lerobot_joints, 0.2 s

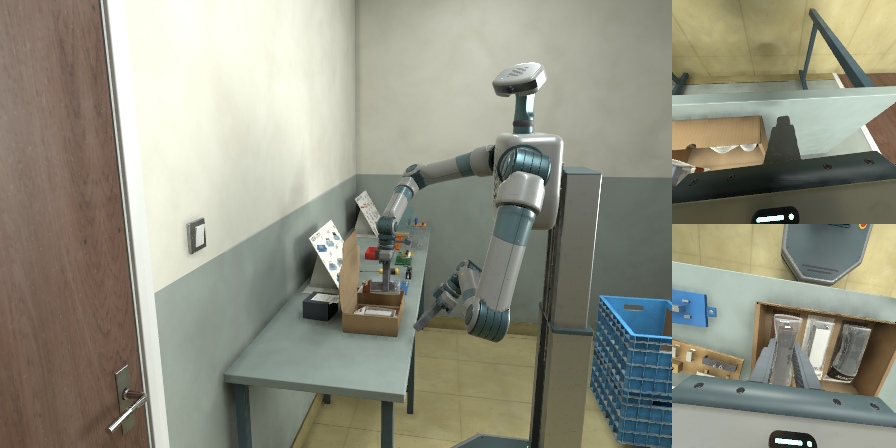R joints 75 38 -114 106 67 -63 77, 515 -198 106, 0 0 -100, 0 100 0, 29. L joints 14 26 -83 124 -24 -100 87, 370 88 72, 64 10 -76, -15 99 0, 0. Torso joints 939. Base. Camera 299 1650 775, 22 -95 -21, -98 -22 -1
{"right_j1.pos": 75.3, "right_j2.pos": 37.6, "right_j3.pos": -113.8, "right_j4.pos": 106.0, "right_j5.pos": 67.4, "right_j6.pos": -62.6, "right_j7.pos": 76.6, "right_grip.pos": 23, "left_j1.pos": 13.8, "left_j2.pos": 26.1, "left_j3.pos": -82.7, "left_j4.pos": 123.9, "left_j5.pos": -23.8, "left_j6.pos": -100.0, "left_j7.pos": 87.5, "left_grip.pos": 0, "t1.pos": 938.8, "forward.pos": 0.0, "left.pos": 0.0, "turn_left.pos": 0.0}

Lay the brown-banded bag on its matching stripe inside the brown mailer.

{"right_j1.pos": 74.1, "right_j2.pos": 36.9, "right_j3.pos": -113.9, "right_j4.pos": 104.2, "right_j5.pos": 66.9, "right_j6.pos": -61.8, "right_j7.pos": 76.1, "right_grip.pos": 15, "left_j1.pos": 13.8, "left_j2.pos": 26.1, "left_j3.pos": -82.7, "left_j4.pos": 123.8, "left_j5.pos": -23.7, "left_j6.pos": -99.9, "left_j7.pos": 87.5, "left_grip.pos": 0, "t1.pos": 938.7, "forward.pos": -0.2, "left.pos": -0.1, "turn_left.pos": 0.0}
